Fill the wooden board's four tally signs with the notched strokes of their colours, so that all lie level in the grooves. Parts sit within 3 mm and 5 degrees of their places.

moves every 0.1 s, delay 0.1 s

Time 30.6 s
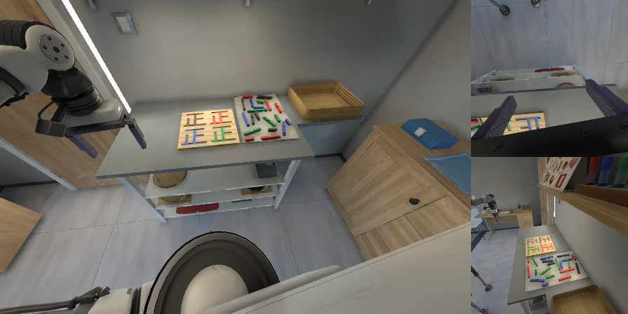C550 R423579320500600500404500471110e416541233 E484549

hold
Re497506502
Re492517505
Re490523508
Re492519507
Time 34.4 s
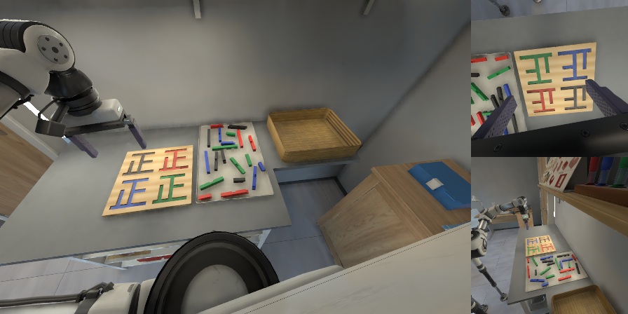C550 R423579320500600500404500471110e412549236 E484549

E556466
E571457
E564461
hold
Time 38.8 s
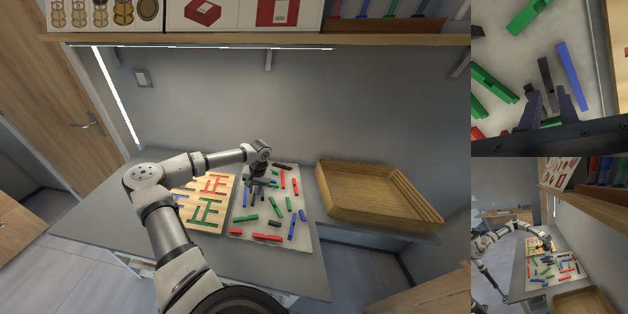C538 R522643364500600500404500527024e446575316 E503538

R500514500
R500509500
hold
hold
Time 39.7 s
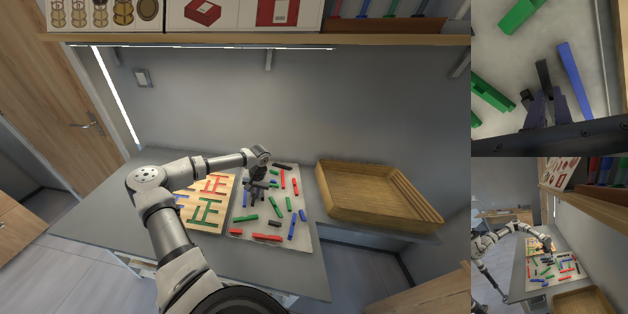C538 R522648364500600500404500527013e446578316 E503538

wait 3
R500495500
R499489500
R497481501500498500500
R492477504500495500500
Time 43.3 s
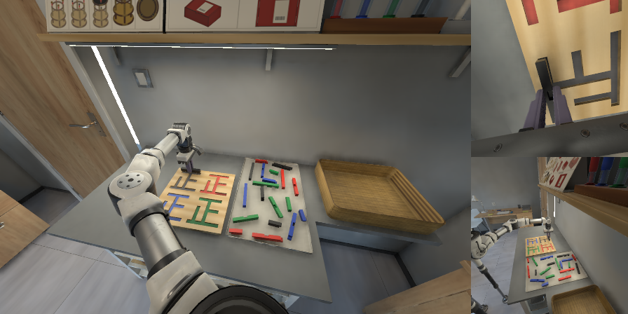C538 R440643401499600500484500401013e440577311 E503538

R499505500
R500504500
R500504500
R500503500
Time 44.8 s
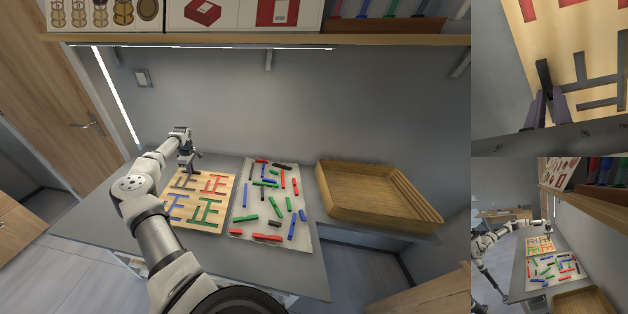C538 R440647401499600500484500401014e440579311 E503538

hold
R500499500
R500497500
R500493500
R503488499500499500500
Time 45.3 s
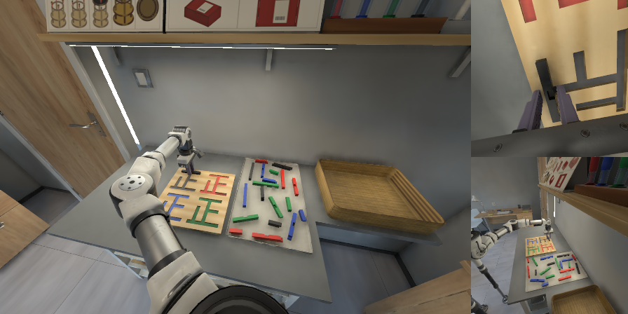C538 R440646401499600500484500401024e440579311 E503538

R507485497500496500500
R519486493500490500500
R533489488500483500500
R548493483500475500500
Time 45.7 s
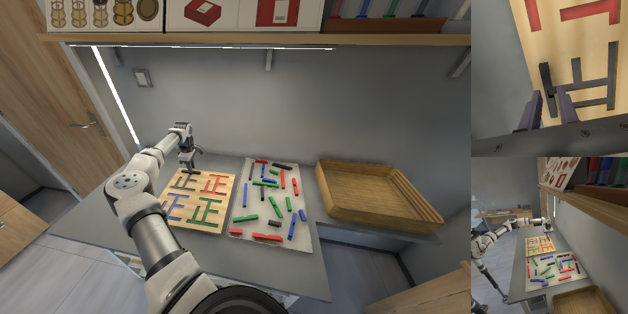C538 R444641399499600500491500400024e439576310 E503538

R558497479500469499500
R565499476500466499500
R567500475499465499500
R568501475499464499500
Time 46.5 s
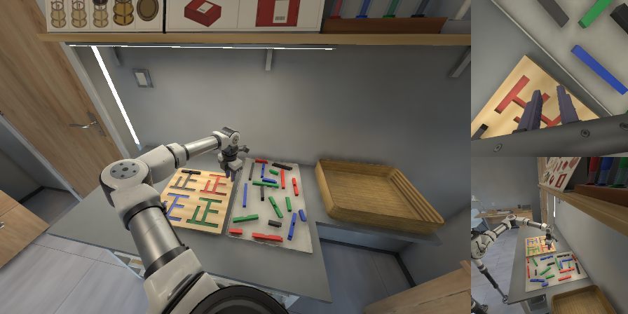C538 R497639381500600500576500435024e442567311 E503538

R563502477500466500500
R554502481500471499500
R542503485500477499500
R526504490500485499500
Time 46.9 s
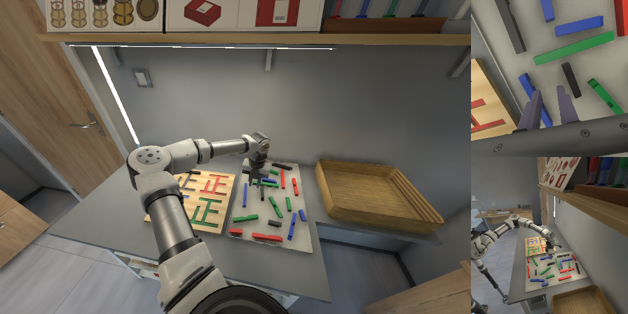C538 R523640371499600500598501478024e453564319 E503538

R513504495500492499500
R505504498
hold
R500501500
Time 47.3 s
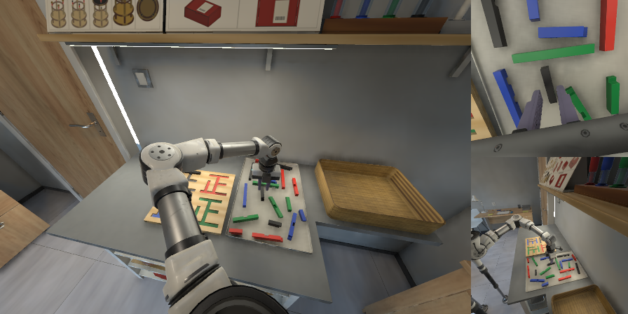C538 R531641369500600500600500493024e457564322 E503538

hold
hold
R499507500
R498513500
R499515500
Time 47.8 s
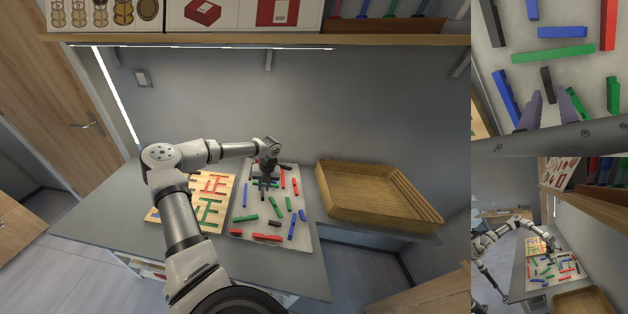C538 R531643369500600500600500492024e457565322 E503538

R500514501
R500509500
R500503500
hold
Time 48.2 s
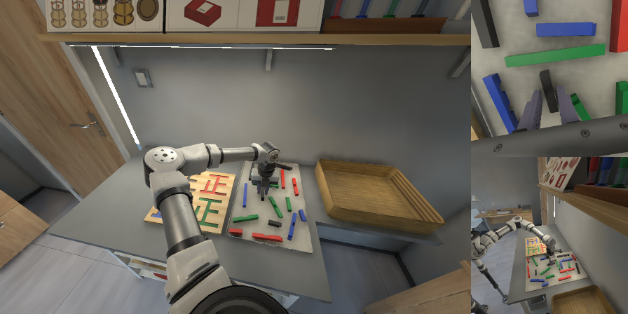C538 R531648369500600500600500492024e457567322 E503538

R500500500500500501476
hold
R500501500500500500500
hold
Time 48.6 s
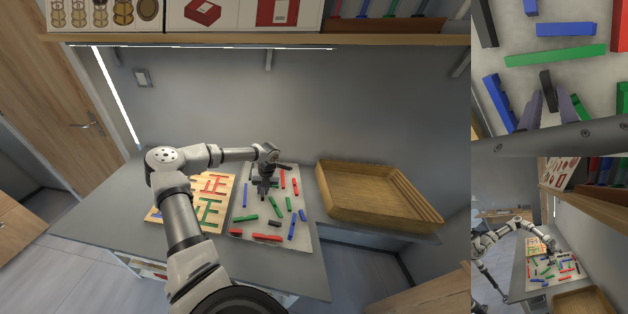C538 R531648369499600500600501492022e457567323 E503538

hold
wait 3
R500496500
R499490500
R497483501
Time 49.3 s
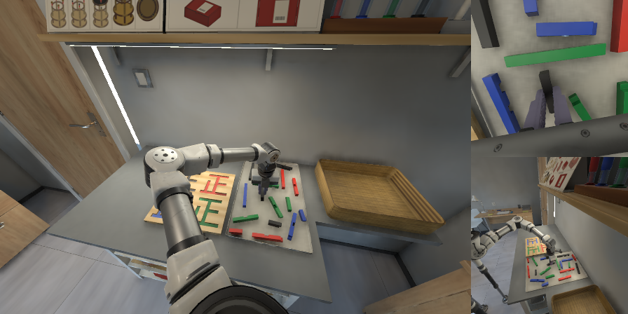C538 R531648369500600500600500492013e457567322 E503538

R492479501
R478480504
R463483506500501500500
R448490509e470499478
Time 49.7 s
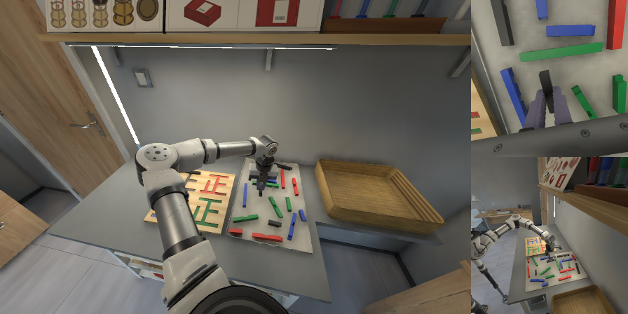C538 R528641369500600500600500492013e454563319 E503538

R437496511500502500500
R431500512
R429500512500502500500
R429500512
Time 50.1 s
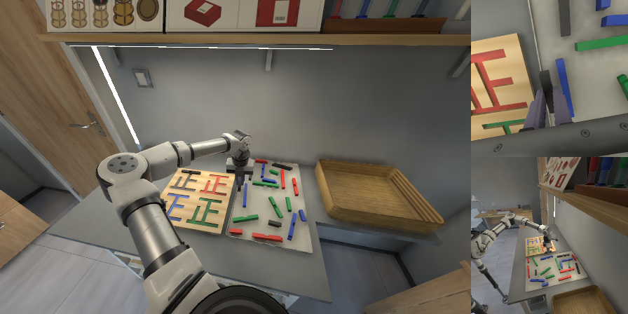C538 R501637373500600500600500490013e440563308 E503538

R429500512500501501500
R429500512500502501500
R429500512
R429500511500501500500
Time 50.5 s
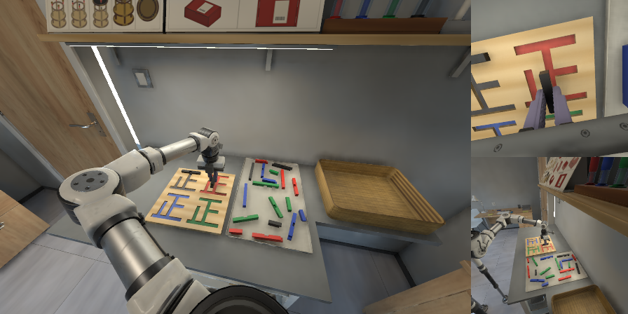C538 R470637378500600500599500487013e431565298 E503538

R431500511500502501500
R436502511
R444504510
R459507507500501500500
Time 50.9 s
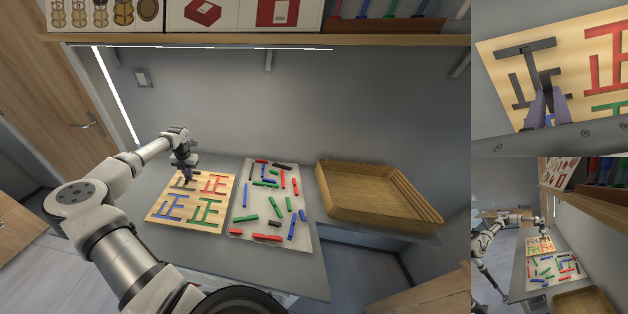C538 R441638382500600500599500485013e428568294 E503538

R474508505
R487509503
R496508501
R500506500
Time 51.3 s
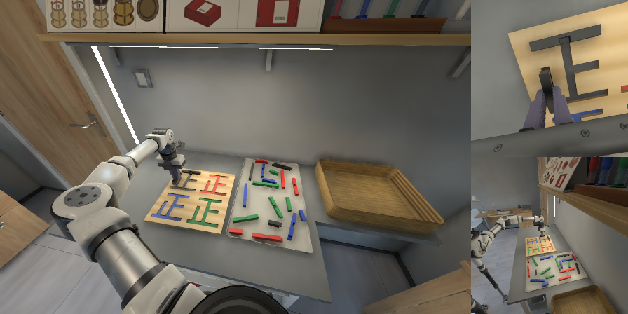C538 R428641384500600500599500484013e428572295 E503538

R500504500
hold
R500501500
hold
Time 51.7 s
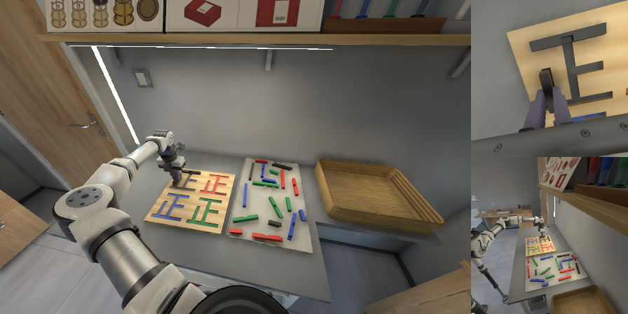C538 R427643384500600500599500484013e428573295 E503538

hold
R500501500
R501503499
R501505499
R501505500
R500504500
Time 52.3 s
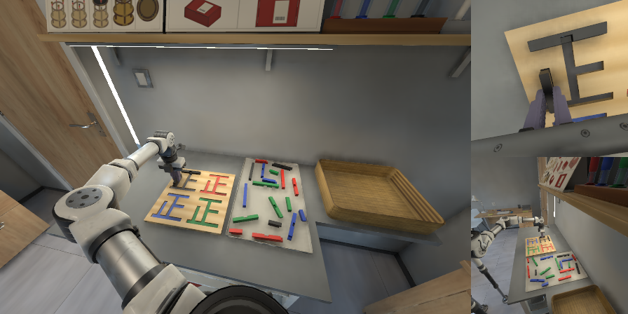C538 R428644384500600500599500484013e427573295 E503538

R500504500
R500503500
R500503500
R500503500
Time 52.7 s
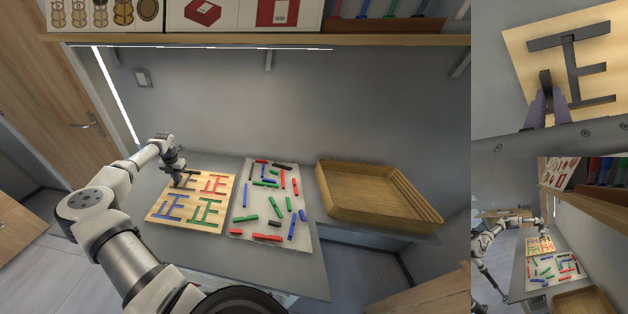C538 R428646384500600500599500484013e427574295 E503538

R500503500
R500502500
hold
hold
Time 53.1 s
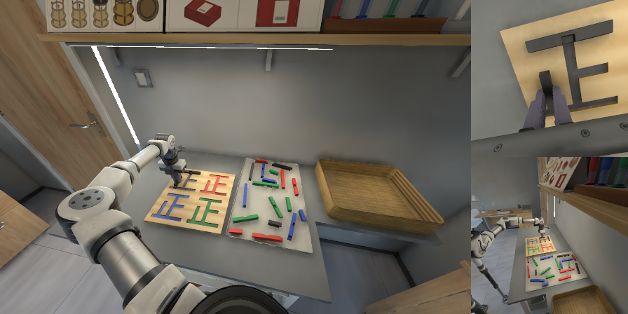C538 R428647384500600500599500484013e427575295 E503538

R500500500499500500511
hold
hold
hold
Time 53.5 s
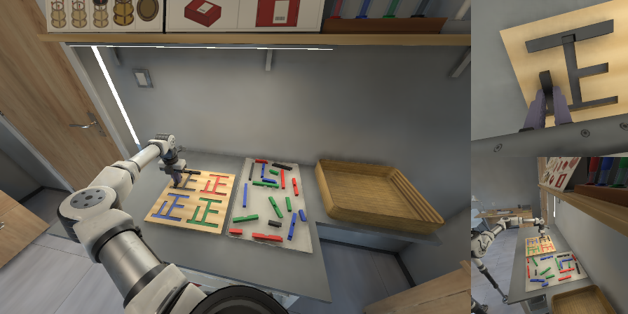C538 R428647384500600499599500484013e428575296 E503538

hold
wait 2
R500497500
R501493500
R504488501500501500500
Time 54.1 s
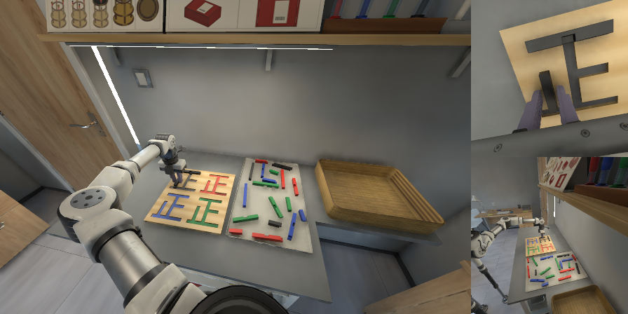C538 R428647384500600499599500484024e428574296 E503538

R508485502500504501500
R521486505500509501500
R536488507500513500500
R551493511501519500500
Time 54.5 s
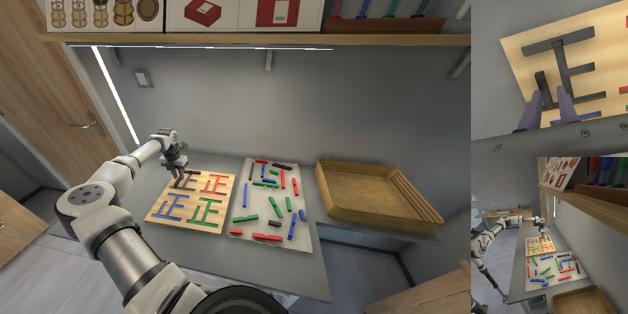C538 R432641385499600499598501478024e429571297 E503538

R560497513501523501500
R567500514500526501500
R569500514500526501500
R569501514501526501500
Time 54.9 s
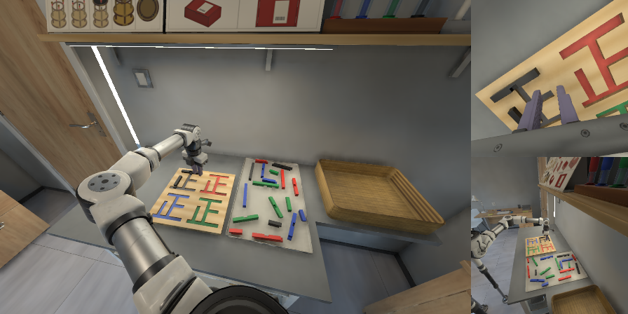C538 R457639391498600500585502448024e435570304 E503538

R569500515501526501500
R569500515501526500500
R569500515501526500500
R569500514501526500500
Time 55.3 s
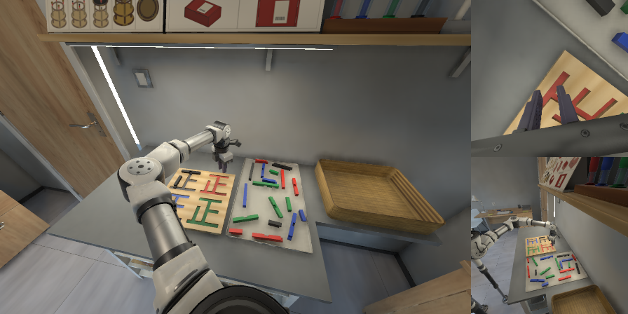C538 R486639398497600502559503419024e448570317 E503538

R569500514501526500500
R569500514501527500500
R569500515501527500500
R569500515502526500500
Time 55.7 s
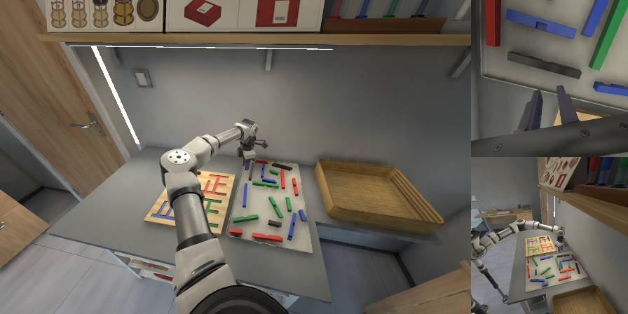C538 R516639404498600504523504403024e466572328 E503538

R569500514502526499500
R568501514501525499500
R565502513501524500500
R554503511502521500500
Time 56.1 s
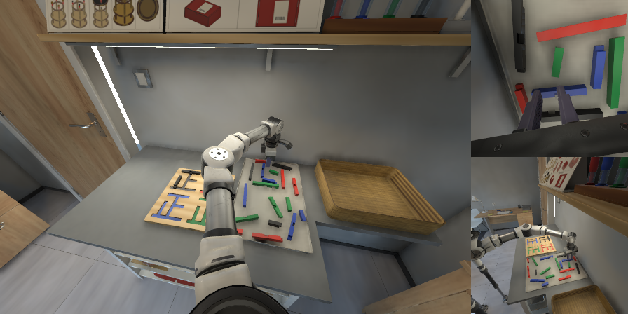C538 R545639411501600505484505401024e492576336 E503538

R541503508502516499500
R524504506501509499500
R512504503500504500500
R504503502500502500500
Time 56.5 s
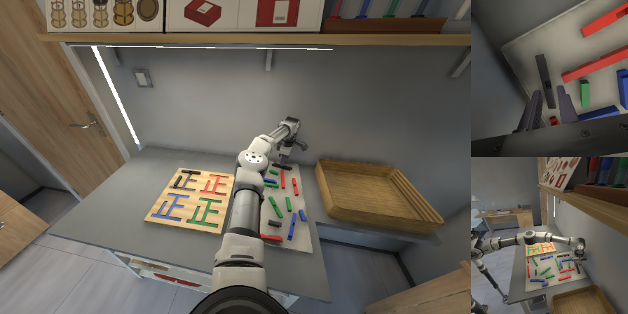C538 R564641415503600506461507408024e513579336 E503538

R501502501
hold
hold
R500500500
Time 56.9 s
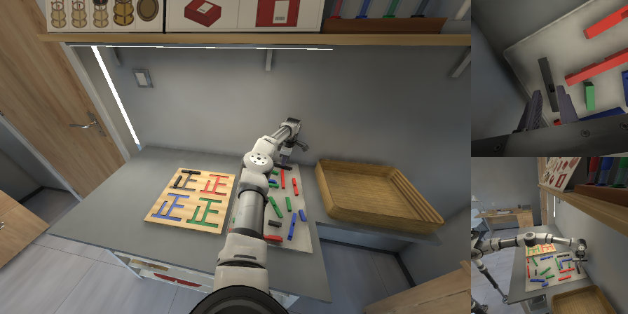C538 R565642416503600506459507409024e516580335 E503538

hold
R500501500
R500506501
R499512501
R499515501
R500515501500500500476
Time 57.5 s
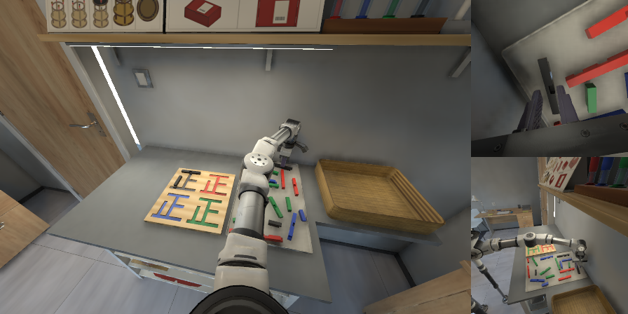C538 R565644416503600506459507409024e516581335 E503538

R500509500
R500504500
hold
hold
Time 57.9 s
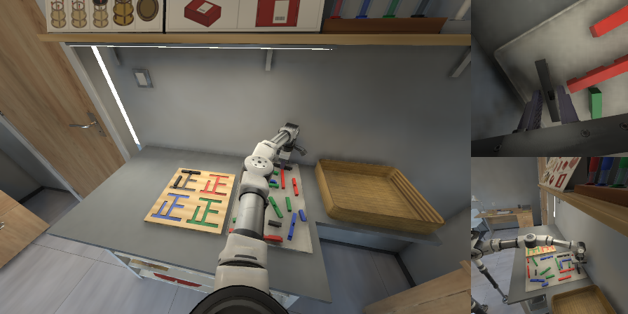C538 R565648416503600506459507409024e516583335 E503538

hold
hold
hold
R500495500
R500489499
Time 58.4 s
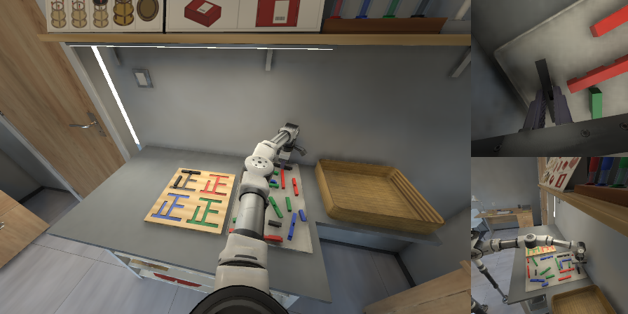C538 R565648416503600506459507409013e517583335 E503538

R497483499500498500500
R491479498500496500500
R478479496500491500500
R465483493499486500500
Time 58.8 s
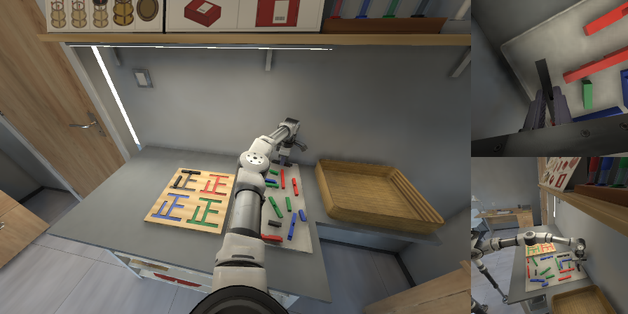C538 R562641415502600507463507407013e513579336 E503538

R450490490499480500500
R440496488499476500500
R434499487498473500500
R433500486498472500500
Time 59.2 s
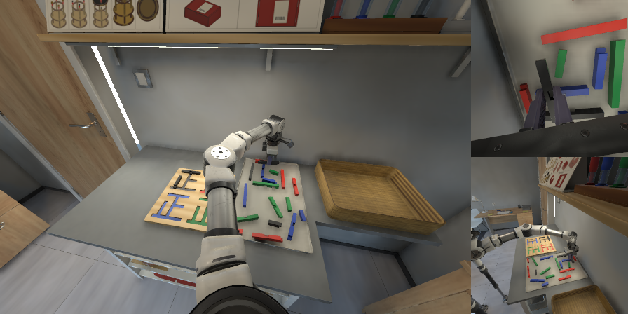C538 R540637410500600507494507400013e489574335 E503538

R433500486498472500500
R432500486498472500500
R432501486499472500500
R432501486499472499500
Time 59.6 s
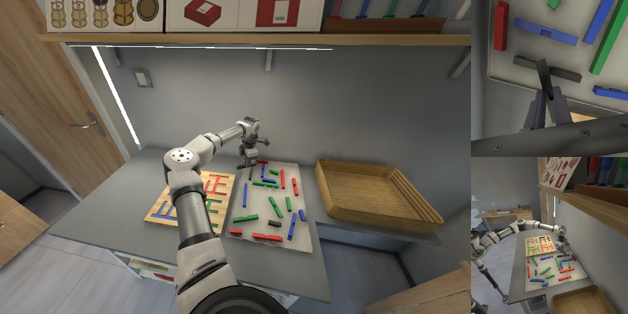C538 R511637404498600504535504406013e465571328 E503538

R433500486499472499500
R433499486498472499500
R433499486498473500500
R433500486499473500500
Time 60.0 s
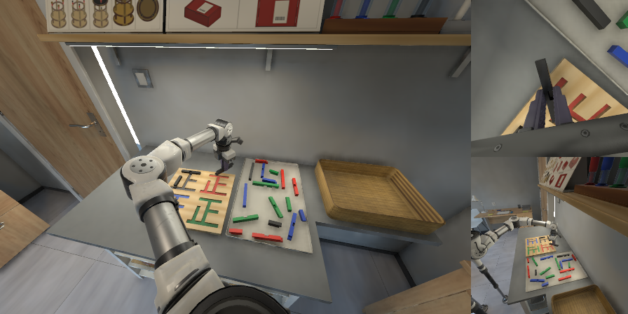C538 R482637397499600502570502429013e447570316 E503538

R433500486500472499500
R434500486500473499500
R439502487499475499500
R447503489499478500500
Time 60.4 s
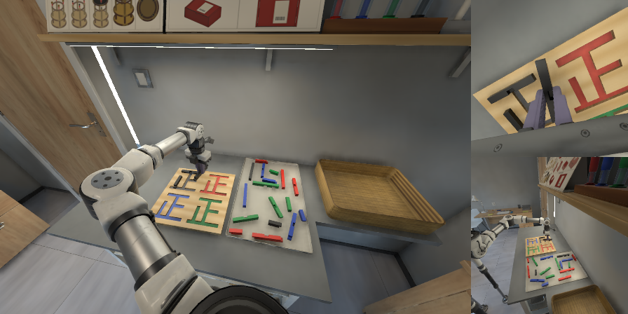C538 R454637391499600501593501463013e435569304 E503538

R461505492500484500500
R475506495500490500500
R488506497500495500500
R496506500500498500500
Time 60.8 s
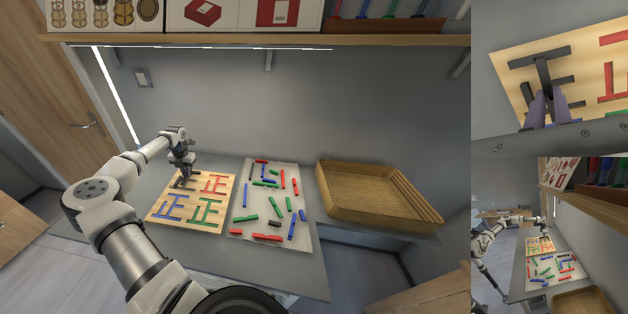C538 R439640387500600500599500483013e430570298 E503538

R499504500
R500503500
hold
hold
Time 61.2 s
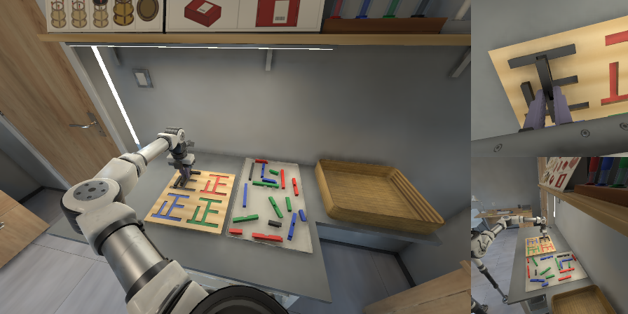C538 R438641387500600500599500484013e430571298 E503538

hold
R500501500
R500503500499500500500
R500505500
R500506500
R500506500
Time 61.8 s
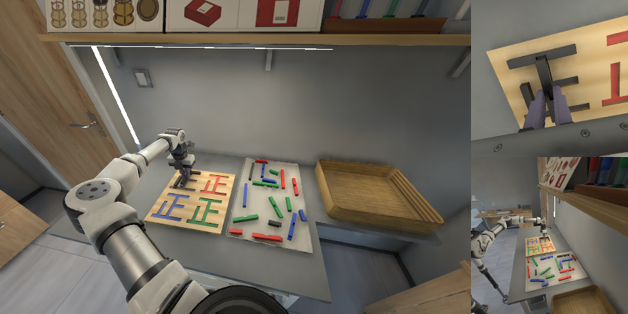C538 R438642387500600499599500484013e430572299 E503538

R500505501
R501505501
R501504501
R500503500
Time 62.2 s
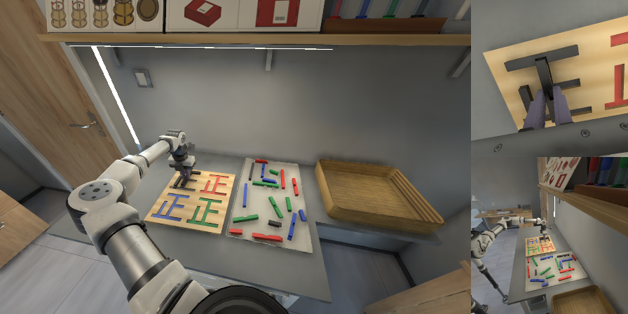C538 R438645387500600499599500484013e430573299 E503538

R500503500
R500504500
R500505500
hold
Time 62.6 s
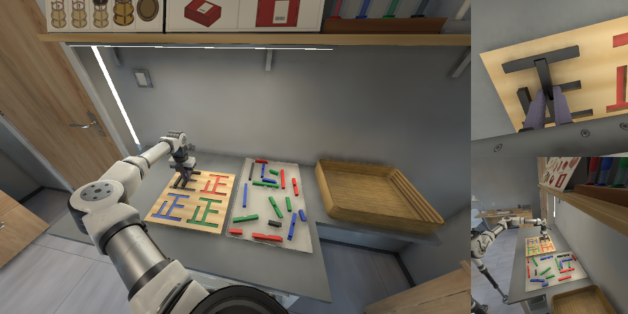C538 R438646387500600499599500484013e430574299 E503538

R500501500
hold
hold
R500500500500500500511
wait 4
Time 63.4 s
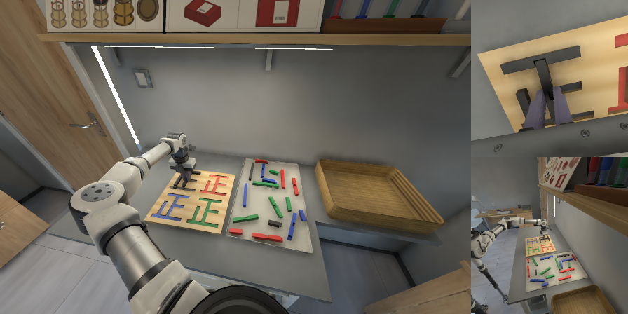C538 R438647387500600499599500484013e430574299 E503538

hold
R500498500
R500495500
R502490499
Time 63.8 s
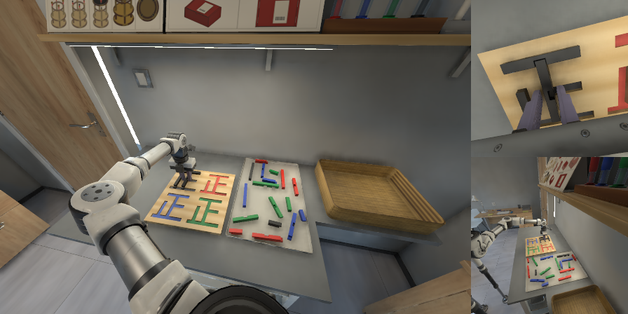C538 R438647387500600499599500484024e430574299 E503538

R504486497500502500500
R512485493500506500500
R522487487500511500500
R534491480500517500500
